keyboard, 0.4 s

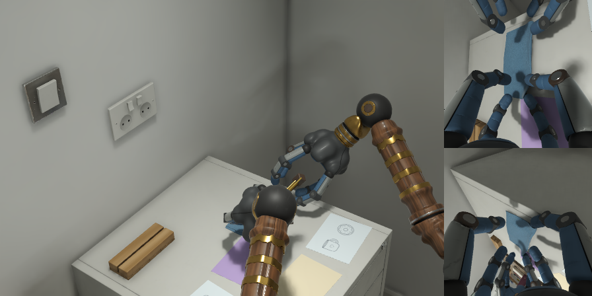R 123 969 1218, -70 71 -7, 25 16 -96, 74, tips 0 -47 178, 47 -2 178, 0 47 179, -47 0 179. L 31 971 1094, -12 73 68, 99 12 5, 43, tips 0 31 179, 31 0 179, 0 -31 179, -31 0 179. Camera 1775, -3 57 82, 100 5 0

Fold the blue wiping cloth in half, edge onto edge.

R> d10 r10 s8 x1 thumb 0 1 1 index 1 2 1 L> d10 r11 s8 x1
